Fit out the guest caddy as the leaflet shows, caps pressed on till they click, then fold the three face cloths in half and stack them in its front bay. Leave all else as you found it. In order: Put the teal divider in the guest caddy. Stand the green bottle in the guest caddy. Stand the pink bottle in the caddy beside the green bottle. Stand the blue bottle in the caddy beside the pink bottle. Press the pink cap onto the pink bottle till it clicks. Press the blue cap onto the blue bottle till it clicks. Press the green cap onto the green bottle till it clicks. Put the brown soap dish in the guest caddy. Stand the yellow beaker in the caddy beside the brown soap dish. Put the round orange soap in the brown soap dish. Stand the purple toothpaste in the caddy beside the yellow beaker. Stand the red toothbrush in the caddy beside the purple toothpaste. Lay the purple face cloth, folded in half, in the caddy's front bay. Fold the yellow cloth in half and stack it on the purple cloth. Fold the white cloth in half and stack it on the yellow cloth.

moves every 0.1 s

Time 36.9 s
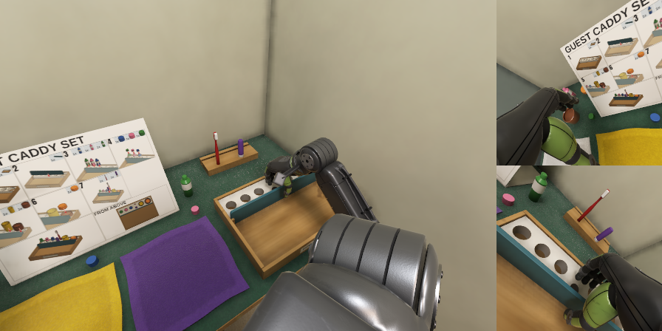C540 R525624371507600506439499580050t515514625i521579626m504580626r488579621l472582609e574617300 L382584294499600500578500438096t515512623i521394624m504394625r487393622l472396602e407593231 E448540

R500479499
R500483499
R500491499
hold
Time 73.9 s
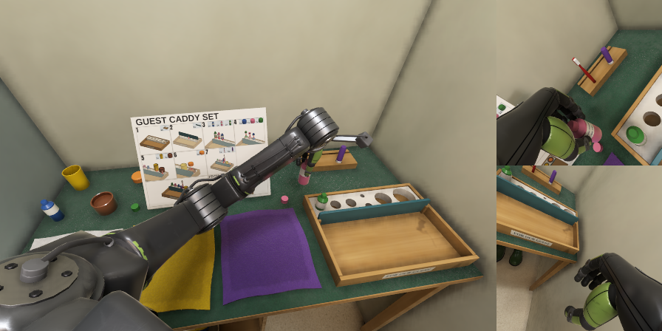C542 R628605260501600497528503596042t515518624i521575625m504575625r488576622l472578609e610600179 L547610368499600500477500403026t515474624i521434625m504433625r488439622l472438609e475598324 E530542

L536498485500503499500t501490498i500506499e517481506
L536499485500503499500t501489498e519480505
L536499485500503499500t501490498e523483501
L532500486500503500500e524488496
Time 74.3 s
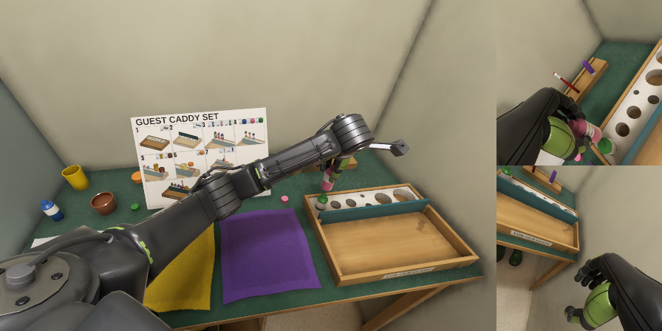C542 R628605260501600497528503596042t515518624i521575625m504575625r488576622l472578609e610600179 L563611362500600499473499404026t515474624i521434626m504433626r488439622l472438609e484590326 E530542

L528503487500503500500
L519508491t500492498
L510513495
L503516498
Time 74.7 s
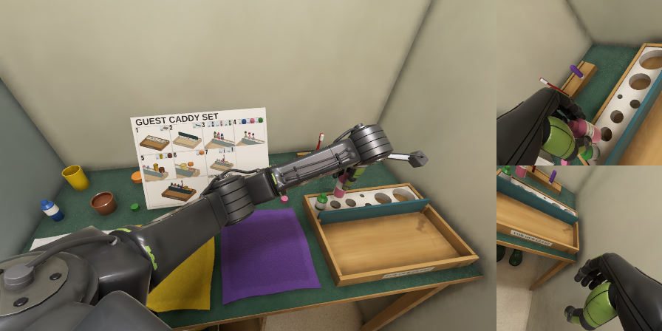C542 R628605260501600497528503596042t515518624i521575625m504575625r488576622l472578609e610600179 L571615359500600500471499404026t515474624i521434626m504433626r488439622l472438609e491589323 E530542

L500516499
L499517500
L499516500
L499514499
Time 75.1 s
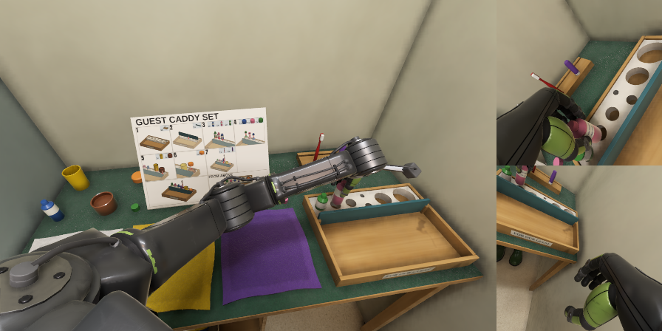C542 R628605260501600497528503596042t515518624i521575625m504575625r488576622l472578609e610600179 L571623359500600499471499404026t515475624i521434626m504433626r488439622l472438609e490593321 E530542

L498510500
L498505500
hold
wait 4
L497499500
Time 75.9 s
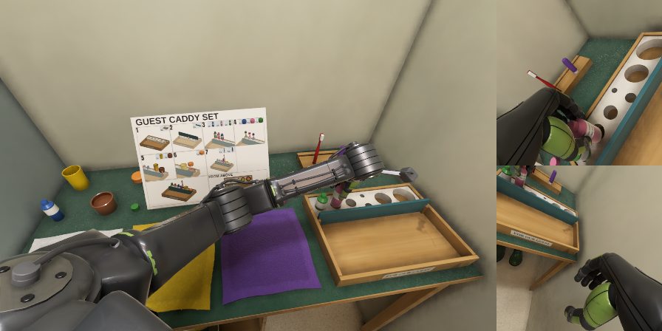C542 R628605260501600497528503596042t515518624i521575625m504575625r488576622l472578609e610600179 L571625359500600500471500404026t515475624i521434626m504433626r488439622l472438609e490594321 E530542

hold
hold
hold
L499499500501500500500
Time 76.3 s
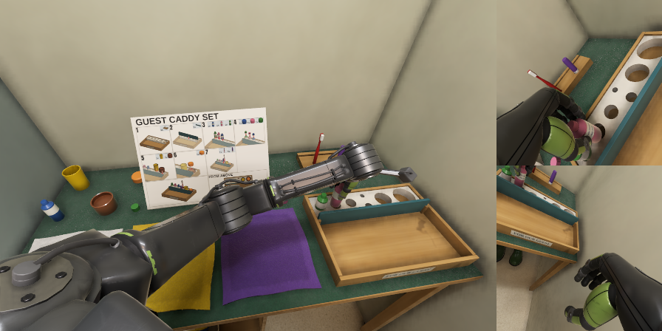C542 R628605260501600497528503596042t515518624i521575625m504575625r488576622l472578609e610600179 L571625359500600500471500404026t515475624i521434626m504433626r488439622l472438609e489594321 E530542

L500500500502500499500
L500501499
L500502500502500499500
L501501500
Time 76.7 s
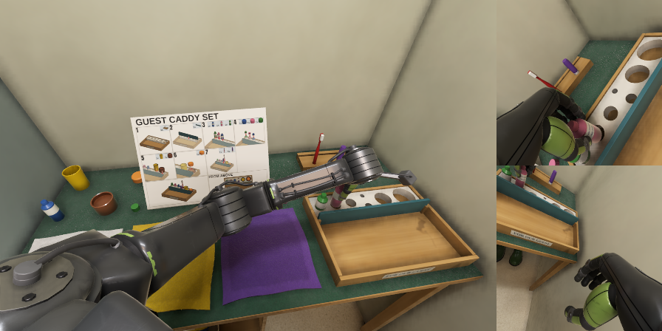C542 R628605260501600497528503596042t515518624i521575625m504575625r488576622l472578609e610600179 L571626359501600502471502404026t515475624i521434626m504433626r488439622l472438609e489595321 E530542

L501501500502500500500
L500501500502500499500
L500501500502500499500
hold
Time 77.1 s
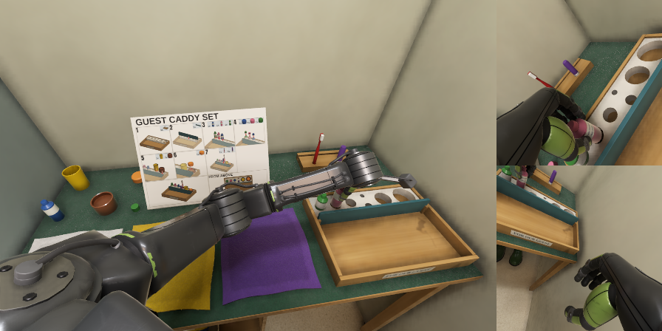C542 R628605260501600497528503596042t515518624i521575625m504575625r488576622l472578609e610600179 L572627359502600505471505405026t515475624i521434626m504433626r488439622l472438609e489596320 E530542

Lt501491498
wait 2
L499500500
L499501500
L499503500
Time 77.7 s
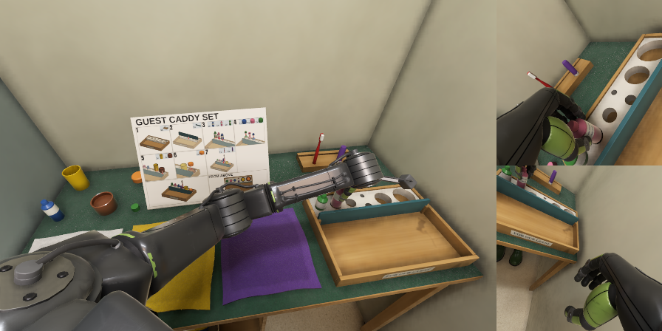C542 R628605260501600497528503596042t515518624i521575625m504575625r488576622l472578609e610600179 L572627360502600505471505405026t515474624i521434626m504433626r488439622l472438609e489596320 E530542

L498504500
L498504499
L498504499
L499504500
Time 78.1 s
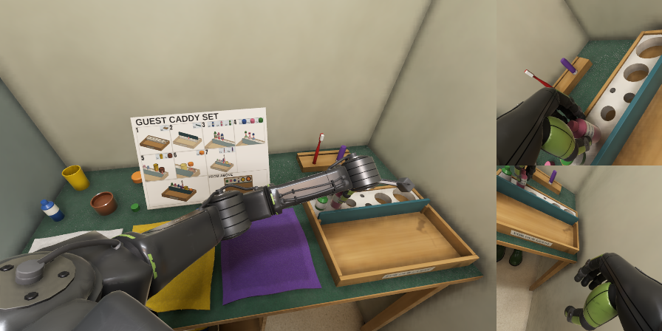C542 R628605260501600497528503596042t515518624i521575625m504575625r488576622l472578609e610600179 L572629359502600505471505405026t515474624i521434626m504433626r488439622l472438609e489597319 E530542

L499504500
L499504500
L499504500
L499503499
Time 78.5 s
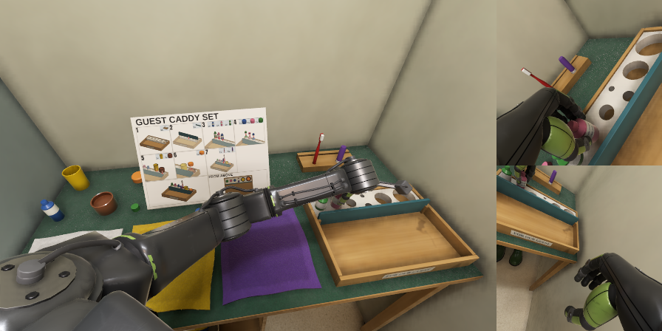C542 R628605260501600497528503596042t515518624i521575625m504575625r488576622l472578609e610600179 L572632360502600505471505405026t515474624i521434626m504433626r488439622l472438609e489598319 E530542

L499504499
L498504500
L498504500
L498504500
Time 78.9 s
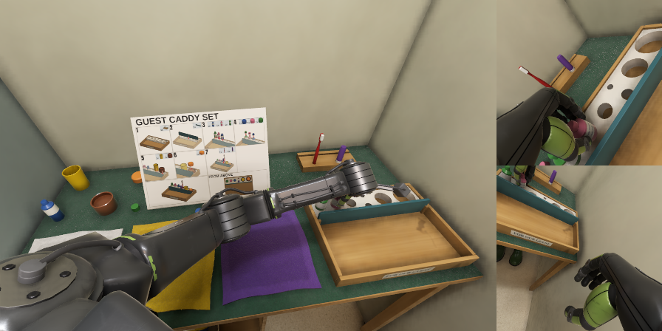C542 R628605260501600497528503596042t515518624i521575625m504575625r488576622l472578609e610600179 L572634360502600505471505405026t515474624i521434626m504433626r488439622l472438609e489598318 E530542

L499504499
L499502499
hold
Lt502489498i499507498
Lt502488498m500505499
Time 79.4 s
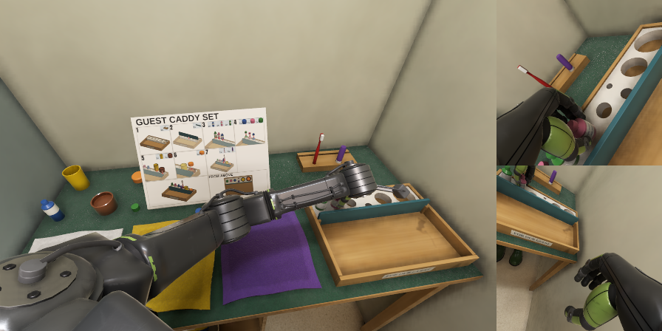C542 R628605260501600497528503596042t515518624i521575625m504575625r488576622l472578609e610600180 L572635360502600505471505405026t515474624i521434626m504433626r488439622l472438609e489599318 E530542

Lm500505498
L499499500t501488497
Li500508498
hold
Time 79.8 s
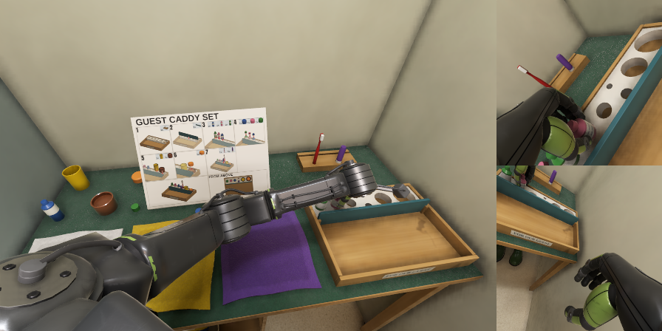C542 R628605260501600497528503596042t515518624i521575625m504575625r488576622l472578609e610600180 L572635360502600505471505405025t516474624i521434625m504433625r488439622l472438609e489599318 E530542

hold
Lt500493499i500505499m500503499
Lt500499500i500501500m500501500
Lt500502500i500498500m500498500r500498500l500498500
Lt500503500i500496500m500496500r500496500l500496500
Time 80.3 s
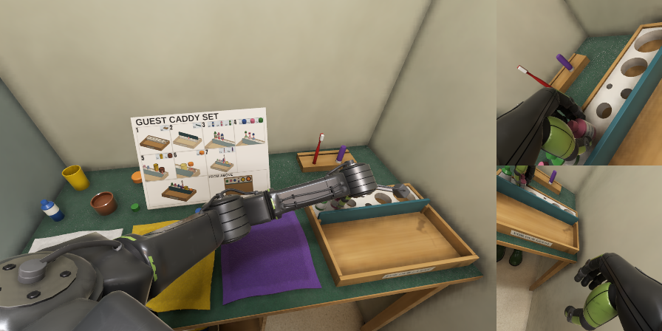C542 R628605260501600497528503596042t515518624i521575625m504575625r488576622l472578609e610600180 L572635360502600505471505405027t515475625i521434626m504433625r488439622l472438609e489599318 E530542

Lt500506500i500493500m500493500r500491500l500491500
Lt500505500i500494500r500491500l500490500
Lt500503500m500497500r500491500l500491500
Li500499500
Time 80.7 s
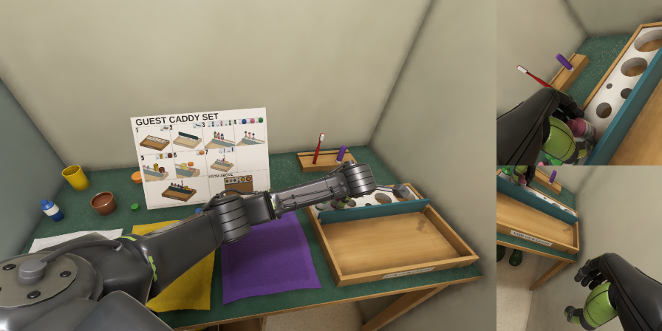C542 R628605260501600497528503596042t515518624i521575625m504575625r488576622l472578609e610600179 L572635360502600505471505405039t515481625i521427626m504426626r488429622l472427609e489599318 E530542

L498497499t500499500
L498495499
L498492500
L499486500
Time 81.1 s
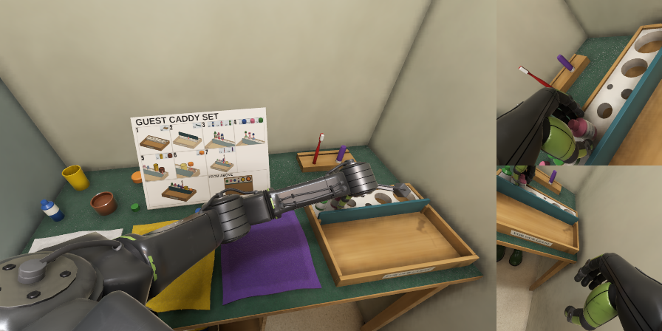C542 R628605260501600497528503596042t515518624i521575625m504575625r488576622l472578609e610600179 L572633360502600505471505405038t515480625i521427626m504426625r488426622l472425609e489598318 E530542

L499482500
L499480499
L499481499
L499485500
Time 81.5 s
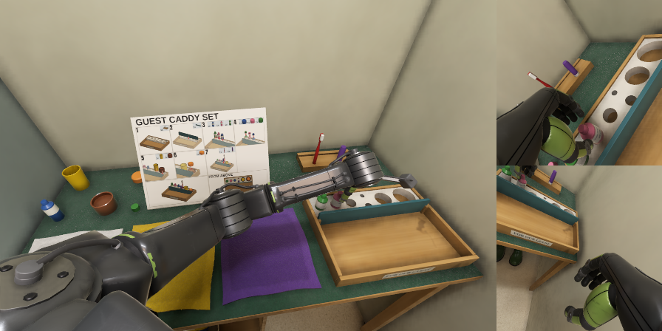C542 R628605260501600497528503596042t515518624i521575625m504575625r488576622l472578609e610600179 L572626360502600505471505405038t515480625i521427626m504426625r488426622l472425609e489596320 E530542

L499490500
hold
L499497499
hold
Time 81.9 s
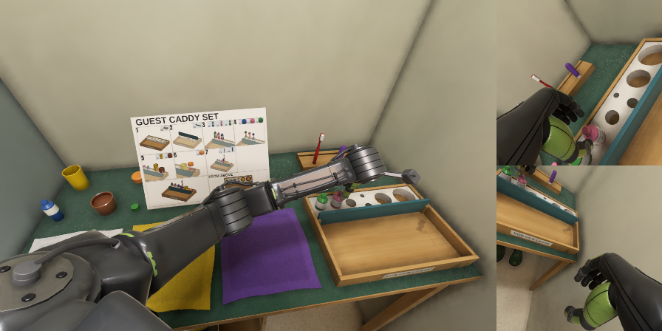C542 R628605260501600497528503596042t515518624i521575625m504575625r488576622l472578609e610600179 L572623360502600505471505405038t515480625i521427626m504426625r488426622l472425609e490595320 E530542

hold
hold
Le505508491
Le509514484
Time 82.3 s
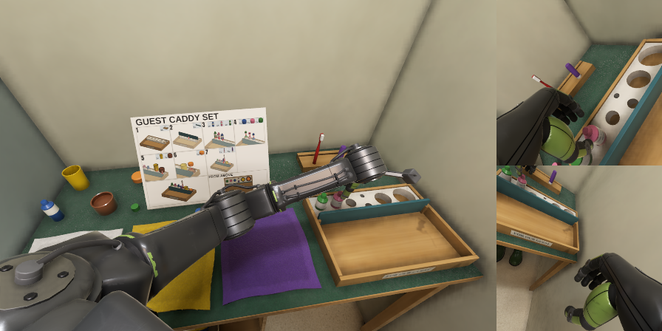C542 R628605260501600497528503596042t515518624i521575625m504575625r488576622l472578609e610600179 L572623360502600505471505405038t515480625i521427626m504426625r488426622l472425609e491596319 E530542

Le511516480
L499500499e512514480
Le512512480
L498500500e509508485
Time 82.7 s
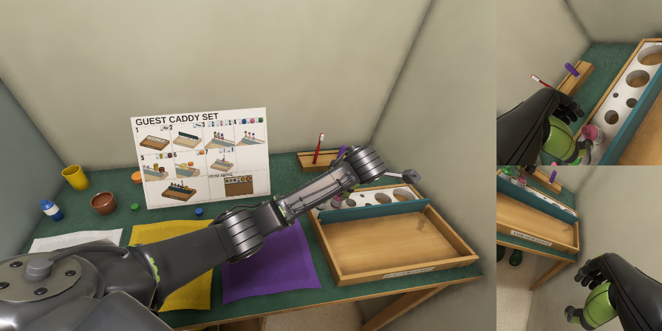C542 R628605260501600497528503596042t515518624i521575625m504575625r488576622l472578609e610600180 L572623360502600505471505405038t515480625i521427626m504426625r488426622l472425609e495602311 E530542

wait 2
L498499500500500500500
hold
Lt500503500i500497500m500497500r500497500l500497500
L498495500t500506500i500494500m500494500r500494500l500494500
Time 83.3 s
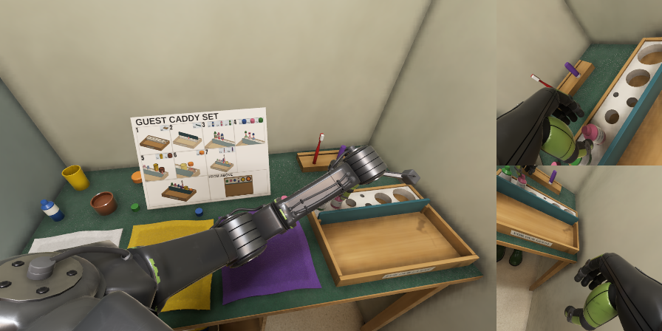C542 R628605260501600497528503596042t515518624i521575625m504575625r488576622l472578609e610600180 L572623360502600505471505405038t515480625i521427626m504426625r488426622l472425609e496603309 E530542

L496490500e498495506
L490483502e491492515
L484479505e485489521
L473482511499498500500e480493520
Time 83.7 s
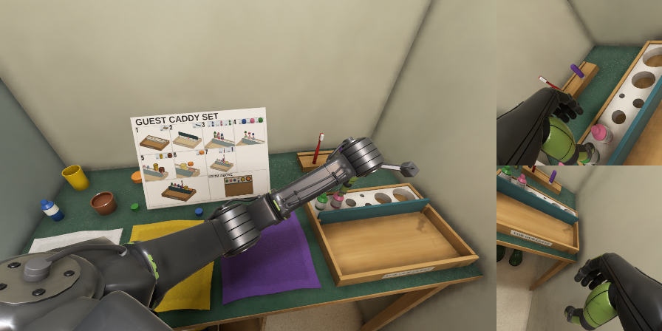C542 R628605260501600497528503596042t515518624i521575625m504575625r488576622l472578609e610600180 L569618361502600505471506405050t515485625i521421626m503420626r488420622l472419609e492600315 E530542

L462488516498496500500e476499515
L455493519498495500500e468499517
L452495520498494500500e460493523
L451496520498494501500e460493521
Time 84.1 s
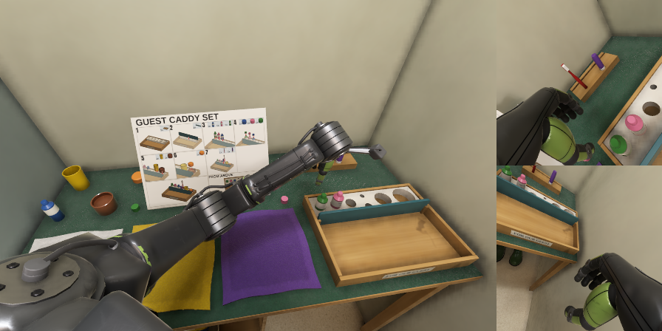C542 R628605260501600497528503596042t515518624i521575625m504575625r488576622l472578609e610600179 L551615369501600503478503403050t515485625i521421626m503420626r488420622l472419609e478600323 E530542

L451496519498494501500e464497513
L451496516498495500500
L449496513498495500500
L448497509499496502500
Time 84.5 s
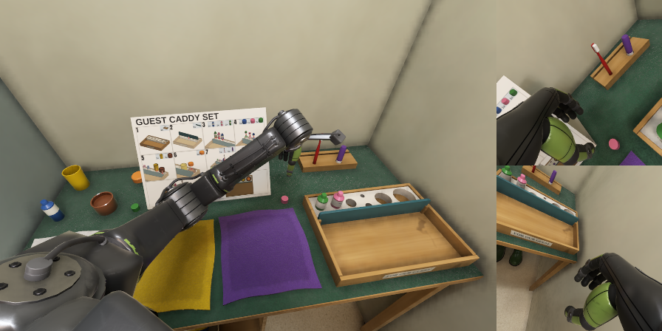C542 R629605260501600497528503596042t515518624i521575625m504575625r488576622l472578609e610600179 L530613376501600500486500401050t515485625i521421626m503420626r488420622l472419609e462599326 E530542

L448498504500497502500
L447499499500498502500
L447499496500498503500
L448499494500498503500
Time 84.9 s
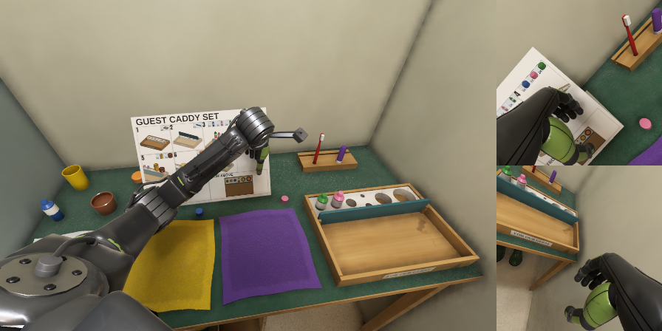C542 R629605260501600497528503596042t515518624i521575625m504575625r488576622l472578609e610600179 L508613376497600501489500401050t515485625i521421626m503420626r488420622l472419609e445601324 E530542

L448499493500498502500
L448499492499498502500
L448499492499498503500e455492486
L448499493500498503500
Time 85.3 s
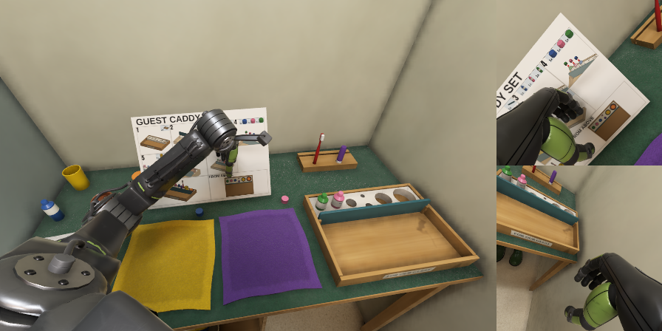C542 R629605260501600497528503596042t515518624i521575625m504575625r488576622l472578609e610600179 L489613374495600500492500400050t515485625i521421626m503420626r488420622l472419609e426600319 E530542

L448499493500498502500
L449499492500499502500
L449499492500499502500
L448499493500498503500
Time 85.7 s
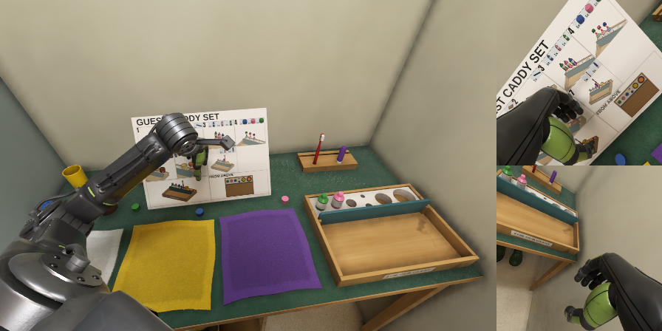C542 R629605260501600497528503596042t515518624i521575625m504575625r488576622l472578609e610600179 L464613370491600500494500400050t515485625i521421626m503420626r488420622l472419609e407595309 E530542

L449498493500498503500
L450498493500498502500
L449499492500498502500
L449500492500498503500
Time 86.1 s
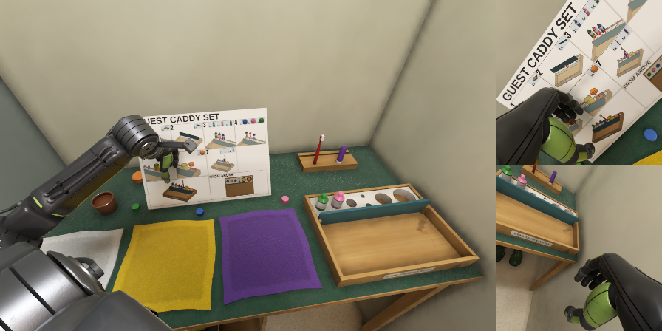C542 R629605260501600497528503596042t515518624i521575625m504575625r488576622l472578609e611600180 L442613368488599500497500400050t515485625i521421626m503420626r488420622l472419609e394591295 E530542

L448499492500498503500
L448499493500498503500
L448500493499498503500
L449500493499498503500
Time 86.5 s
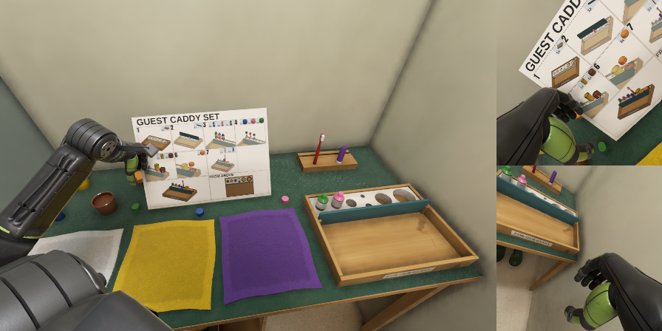C542 R629605260501600497528503596042t515518624i521575625m504575625r488576622l472578609e611600180 L419613365484599500500500400050t515485625i521421626m503420626r488420622l472419609e392596282 E530542

L449500493500498503500
L449500492500498502500
L450500493500498502500
L454501494500498503500
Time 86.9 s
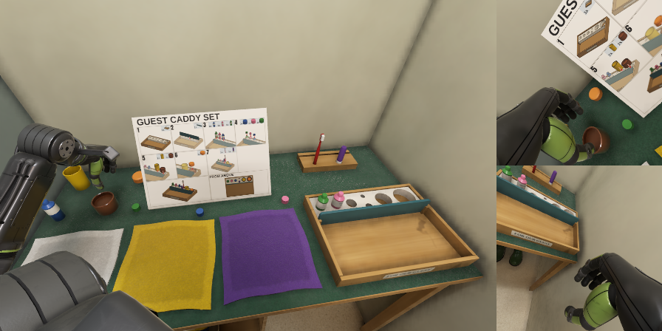C542 R629605260501600497528503596042t515518624i521575625m504575625r488576622l472578609e611600180 L397613362482598499503500400050t515485625i521421626m503420626r488420622l472419609e391599273 E530542

L459502495
L466502495500499502500
L473502496
L476502497
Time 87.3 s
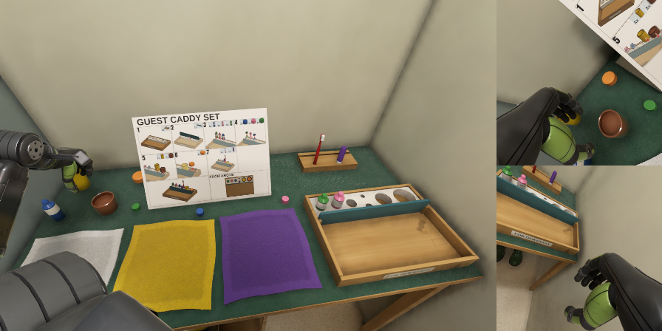C542 R629605260501600497528503596042t515518624i521575625m504575625r488576622l472578609e611600180 L382614360479598499504500400050t515485625i521421626m503420626r488420622l472419609e391599270 E530542

L476502497
L476502497
L477502498
L477502498
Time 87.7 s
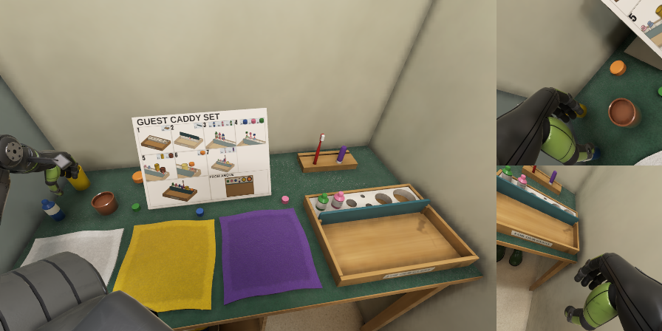C542 R629605260501600497528503596042t515518624i521575625m504575625r488576622l472578609e611600180 L371616359479598499504499400050t515485625i521421626m503420626r488420622l472419609e391599269 E530542

L477503498
L476503497
L477503497
L477503497
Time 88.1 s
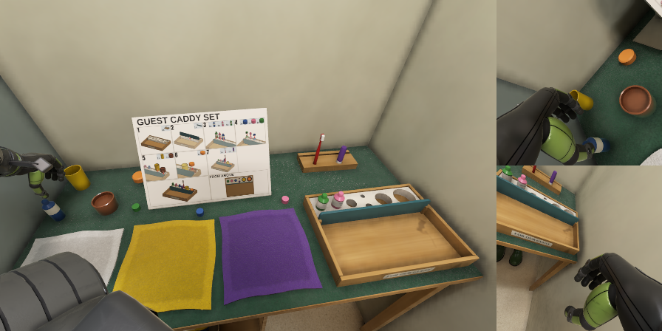C542 R629605260501600497528503596042t515518624i521575625m504575625r488576622l472578609e611600180 L361617358479598499504500400050t515485625i521421626m503420626r488420622l472419609e390598269 E530542

L477504498
L478505498e496495500
L481507498
L488510499
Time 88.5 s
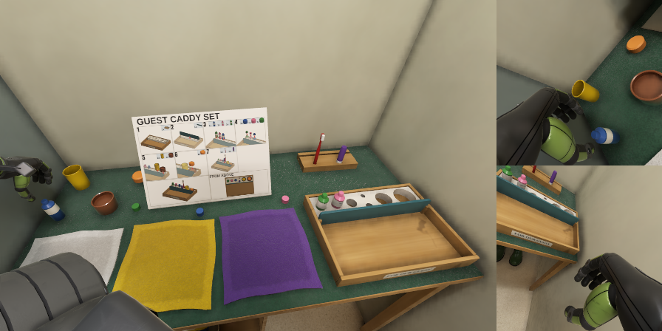C542 R629605260501600497528503596042t515518624i521575625m504575625r488576622l472578609e611600180 L352619357479598498505499400050t515485625i521421626m503420626r488420622l472419609e389595269 E530542

L495512500501500500500
L499513500
L500511499
L501505500
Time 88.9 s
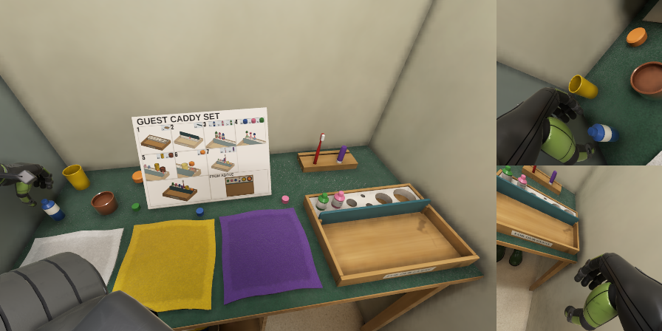C542 R629604260501600497528503596042t515518624i521575625m504575625r488576622l472578609e611600180 L349625357479598499504500400050t515485625i521421626m503420626r488420622l472419609e390597269 E530542

L501501500
hold
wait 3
L503499500
hold
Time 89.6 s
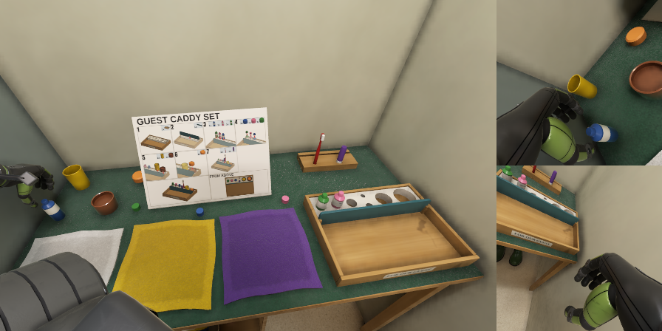C542 R629604260501600497528503596042t515518624i521575625m504575625r488576622l472578609e611600180 L350626357479598499504500400050t515485625i521421626m503420626r488420622l472419609e390598269 E530542

hold
hold
L501503499t500497500i500501500m501501500r500503500l501503500
L501506499t500492499i500503499m501502499
L500509499t500497500i500503500m500504500r500503500
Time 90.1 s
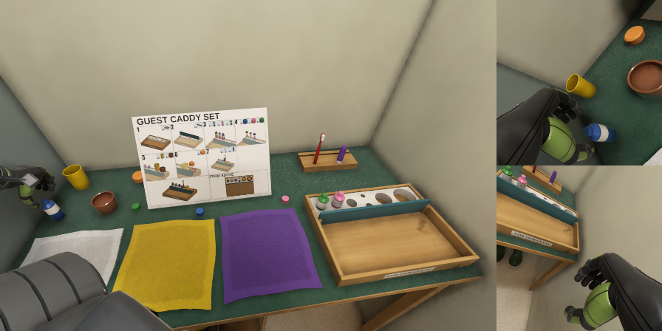C542 R629604260501600497528503596042t515518624i521575625m504575625r488576622l472578609e611600180 L350627357479598499505500400046t515483624i521422625m504421625r488422622l473421609e390598268 E530542

L500510499t500495500m500502500l500501500
L501512499t500502500m500502500
L501513500i500501500
L501513500
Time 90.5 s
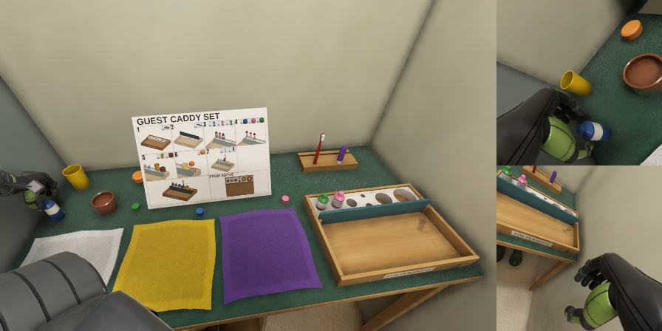C542 R629604260501600497528503596042t515518624i521575625m504575625r488576622l472578609e611600180 L350632356479598499504500400042t515480624i521424626m504424625r488423622l473422609e392600268 E530542

L500513500
L500511500500499500500
L501508500
hold
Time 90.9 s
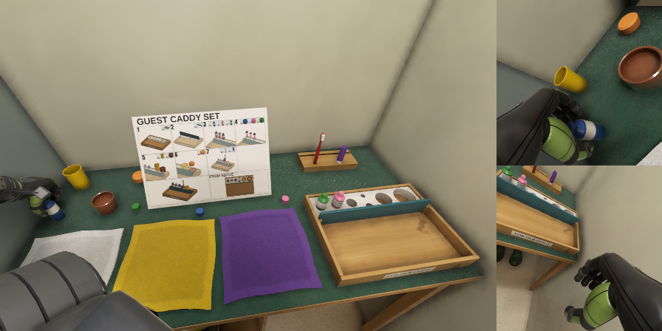C542 R629604260501600497528503596042t515518624i521575625m504575625r488576622l472578609e611600180 L350638356479598499505500400043t515482624i521424625m504424625r488423622l473422609e393602268 E530542

L501500500
hold
hold
Lt500496500i500505500m500505500r500505500l500504500
hold
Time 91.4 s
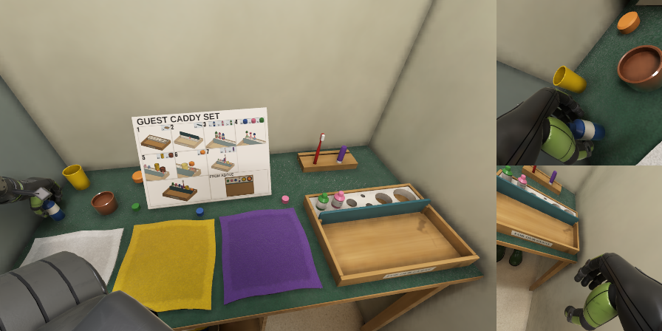C542 R629604260501600497528503596042t515518624i521575625m504575625r488576622l472578609e611600180 L350638356479598499505500400042t515482624i521425625m504425625r488424622l473423609e393602268 E530542

Lt500496500i500505500r500505500l500504500
Lt500496500i500505500m500504500r500505500l500504500
Li500505500m500504500r500505500l500504500
Lt500497500i500505500m500504500r500505500l500504500
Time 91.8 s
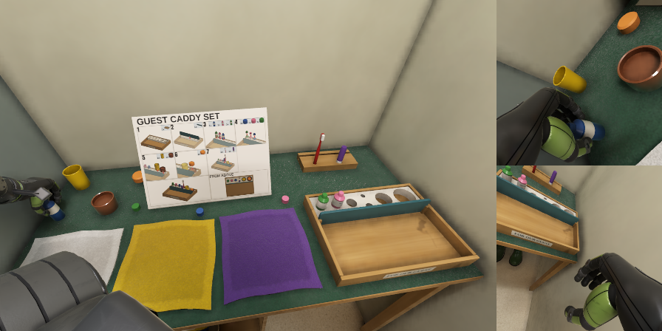C542 R629604260501600497528503596042t515518624i521575625m504575625r488576622l472578609e611600180 L350638356479598499505500400029t515476624i521433625m504432625r488432622l472429609e393602268 E530542

Lt500496500i500505500m500504500r500505500l500505500
Lt500501500i500506500m500505500r500505500l500505500
Lt500499500i500501500m499500500r500505500l500506500
Lt500493499i500503499
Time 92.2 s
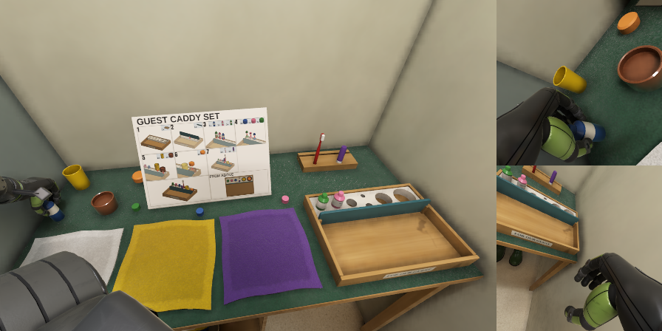C542 R629604260501600497528503596042t515518624i521575625m504575625r488576622l472578609e611600180 L350638356479598499505500400028t515478625i521436626m504434625r488438622l472435610e393602268 E530542

Lt501486497i500503498m500500499
Lt501486497i500506498m501503499
Li500507498
Li499510498m500506499r500501500l500502500
